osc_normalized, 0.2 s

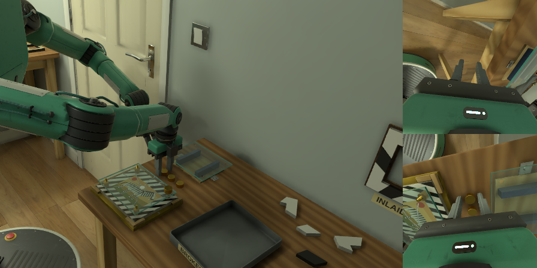R 596 94 819, 0 0 -100, 66 75 0, 38. L 540 273 774, 43 -28 -86, 72 -47 51, 30. Base. Camera 713 -883 1529, 0 87 -49, 99 6 10

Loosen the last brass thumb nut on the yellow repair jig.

[0.002, -0.002, 0.115, 0.037, 0.005, -0.083, 0.32, 0.000, 0.000, 0.000, 0.000, 0.000, 0.000, 0.46, 0.000, 0.000, 0.000]
